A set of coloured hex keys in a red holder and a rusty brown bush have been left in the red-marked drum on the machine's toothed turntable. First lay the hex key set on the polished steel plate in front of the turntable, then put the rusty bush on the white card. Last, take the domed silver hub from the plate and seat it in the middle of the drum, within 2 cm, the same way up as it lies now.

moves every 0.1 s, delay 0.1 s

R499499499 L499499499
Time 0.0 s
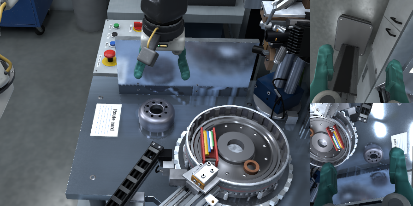C545 R504609380500600500400500504072e449561437 L378628469500600500600500496072e345527416

R502503499
R506510500500500500495
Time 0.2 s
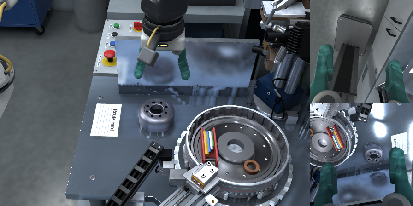C545 R504609380500600500400500504072e449561437 L378628469500600500600500496072e345527416

R513520501
R520530502500500500490
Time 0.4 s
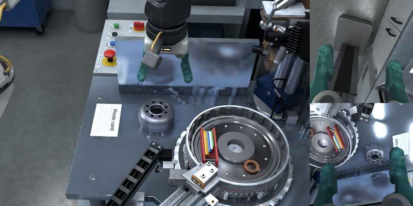C545 R506613380500600500400500504071e450562436 L377628469500600500600500496072e345527416

R524538502
R525543502500499499496
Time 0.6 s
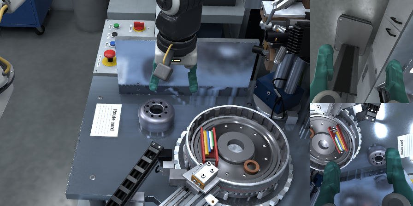C545 R510618381499600500400499504062e453565435 L378628469500600500600500496072e345527416

R525546503
R525546503500500499496
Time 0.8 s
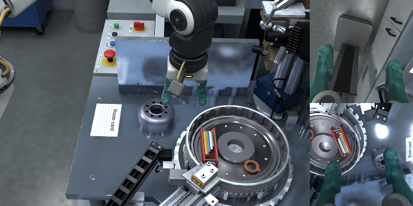C545 R517630382499600500400499503058e457569434 L378628469500600500600500496072e345527416

R525547503501500499500
R525546503
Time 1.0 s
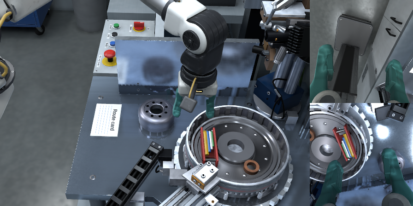C545 R523640383498600500400499504054e462574432 L378628469500600500600500496072e345527416

R523545503500499498500e515528488
R520542504e512528488 Le500500500
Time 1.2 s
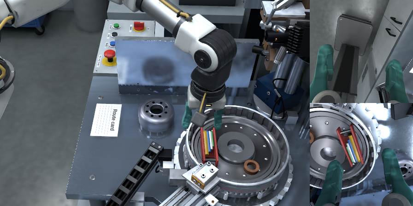C545 R527648383499600500400498503054e466579429 L378628469500600500600500496072e345527416

R515534504
R509524503
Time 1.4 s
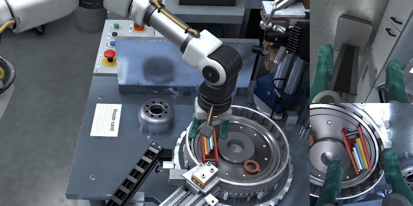C545 R532659384499600500400499503054e468585426 L378628469500600500600500496072e345527416

R504513502
hold
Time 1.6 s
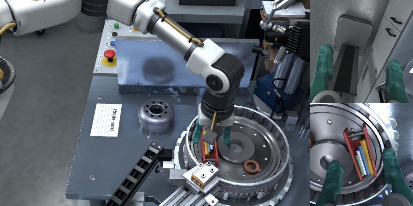C545 R534664385499600500400499503054e470588424 L378628469500600500600500496072e345527416

hold
R499499499
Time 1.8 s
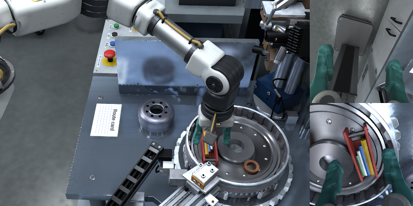C545 R534664385500600500400500503054e470589424 L378628469500600500600500496072e345527416

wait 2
R499498498
R498498498
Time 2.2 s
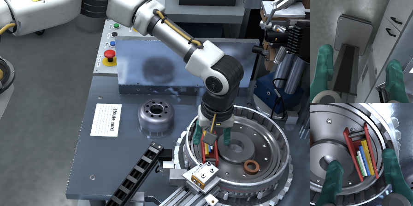C545 R535665385500600500400500503054e470589424 L378628469500600500600500496072e345527416

hold
hold
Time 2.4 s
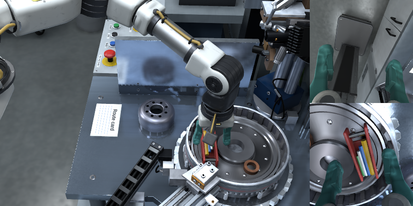C545 R534664385500600500400500503054e470589424 L378628469500600500600500496072e345527416

R499500500
R500504503
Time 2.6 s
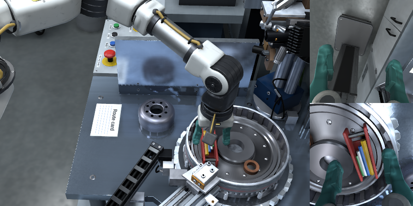C545 R534664385500600500400500503054e470589424 L378628469500600500600500496072e345527416

R500508506
R499514508
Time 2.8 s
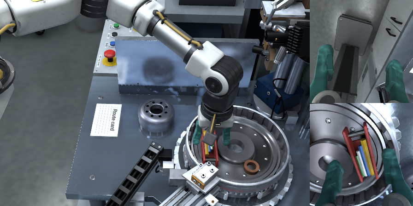C545 R535666386500600500400500503054e470589424 L378628469500600500600500496072e345527416

R499517508
R500515505
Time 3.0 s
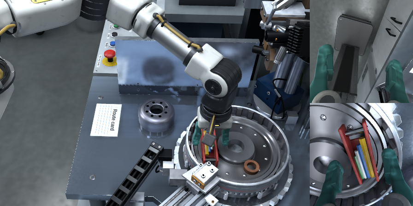C545 R535668388500600500400500503054e469591425 L378628469500600500600500496072e345527416

R499511501
hold
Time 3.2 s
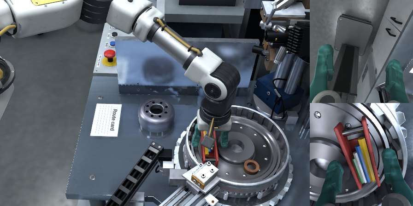C545 R535673389500600500400500503054e470593424 L378628469500600500600500496072e345527416

hold
R499499499
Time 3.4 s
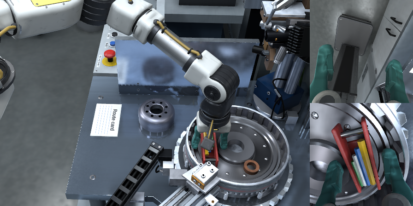C545 R535673389500600500400500503054e470593424 L378628469500600500600500496072e345527416

R499499499500500500466
hold
hold
